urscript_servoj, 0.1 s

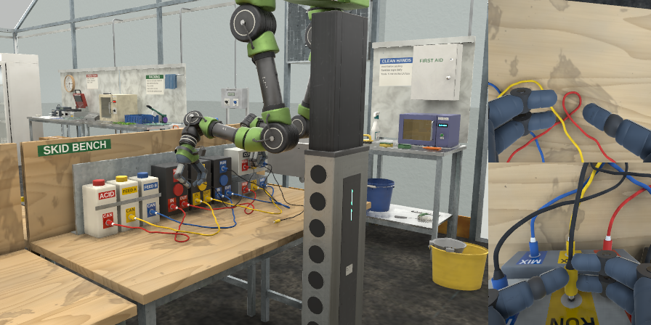R joints 7 9 87 -39 -88 -103, 518 -347 158, -2 0 -100, -7 100 0, 3, tips 0 -9 126, 12 11 130, -12 12 131. L joints 10 -21 123 -43 -103 -115, 263 333 203, -26 0 -97, 0 100 0, 24, tips 0 21 130, 12 -20 130, -12 -20 130. Torso joints 830. Base. Camera -920 1420 546, 65 -74 -16, -75 -66 0
servoj([0.1268, 0.1551, 1.5130, -0.6833, -1.5345, -1.7994]) # right
rq_move(248) # right
set_thumb([0.000, -0.009, 0.126]) # right
set_index([0.012, 0.011, 0.130]) # right
set_middle([-0.012, 0.012, 0.131]) # right
servoj([0.1737, -0.3732, 2.1441, -0.7530, -1.7989, -2.0069]) # left
rq_move(206) # left
set_thumb([0.000, 0.021, 0.130]) # left
set_index([0.012, -0.020, 0.130]) # left
set_middle([-0.012, -0.020, 0.130]) # left
set_torso([0.830])
set_base([0.000, 0.000, 0.0000])

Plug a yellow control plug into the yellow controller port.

servoj([0.1257, 0.1687, 1.4950, -0.6827, -1.5309, -1.7944]) # right
rq_move(255) # right
set_thumb([0.000, 0.003, 0.119]) # right
set_index([0.012, -0.001, 0.123]) # right
set_middle([-0.012, -0.001, 0.123]) # right
rq_move(207) # left
set_thumb([0.000, 0.021, 0.129]) # left
set_middle([-0.012, -0.021, 0.131]) # left
set_base([0.000, 0.000, 0.0001])
